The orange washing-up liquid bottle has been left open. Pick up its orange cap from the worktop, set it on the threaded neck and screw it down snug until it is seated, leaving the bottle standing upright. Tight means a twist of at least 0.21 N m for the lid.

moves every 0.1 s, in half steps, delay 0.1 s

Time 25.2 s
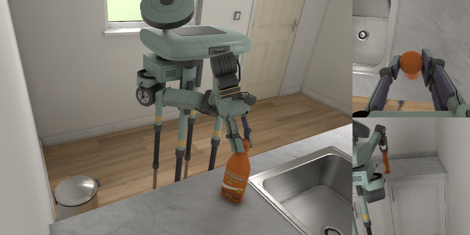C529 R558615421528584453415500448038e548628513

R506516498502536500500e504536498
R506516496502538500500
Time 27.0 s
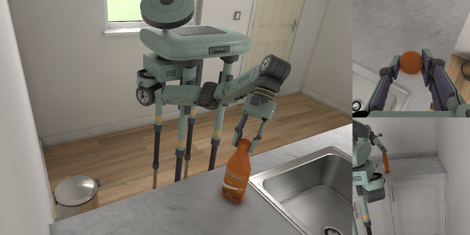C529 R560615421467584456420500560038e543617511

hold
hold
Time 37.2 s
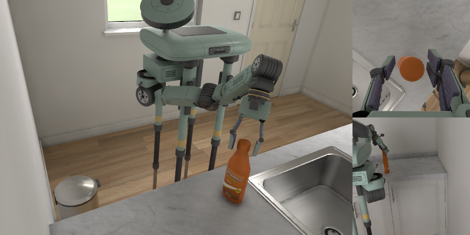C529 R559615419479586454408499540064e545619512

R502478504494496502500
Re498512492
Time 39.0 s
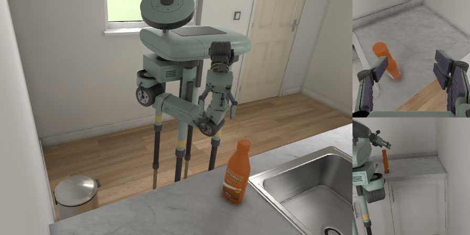C529 R538600442493558419400500508085e549653513

hold
hold
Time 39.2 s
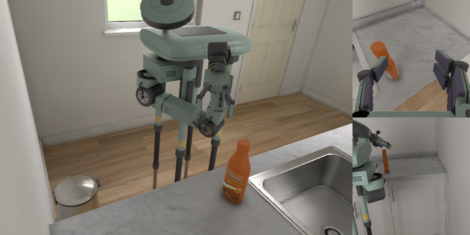C529 R537600443493557418400499508085e549653513

hold
hold
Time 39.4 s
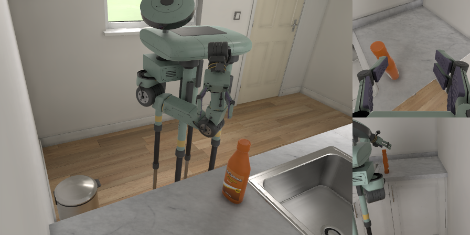C529 R537600442493558419400499508085e549653513

R500500500
hold
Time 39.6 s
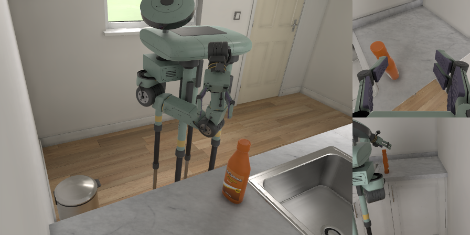C529 R537600442493558419400499508085e549653513

hold
hold
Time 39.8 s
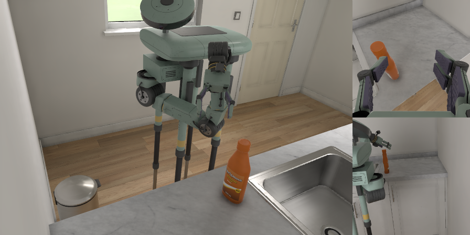C529 R537600442493558419400499508085e549653513

hold
hold
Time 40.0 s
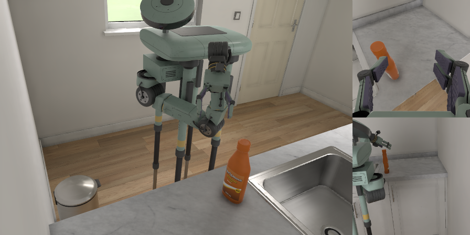C529 R537600442493558419400499508085e549653513

done
